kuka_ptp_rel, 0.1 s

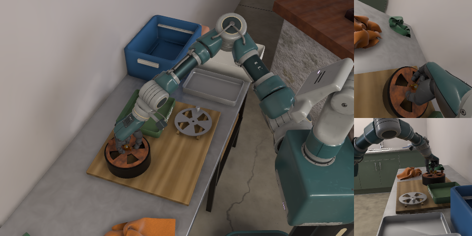R joints -46 125 37 109 93 -34 26, 559 -201 99, 1 1 -100, 91 41 1, 20, tips 15 23 124, 15 71 125, 7 44 74, -10 40 66, -22 39 59. Torso joints 584. Camera 410 461 976, -1 -67 -74, -100 2 0

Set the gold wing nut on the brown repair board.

PTP_REL {A1 -0.05, A2 -0.18, A3 0.02, A4 -0.31, A5 0.44, A6 -0.06, A7 -0.73}
GRIP(17.2)
SET_thumb({thumb_x 0.1, thumb_y -1.5, thumb_z 0.0})
SET_index({index_x 0.1, index_y 2.0, index_z 0.0})
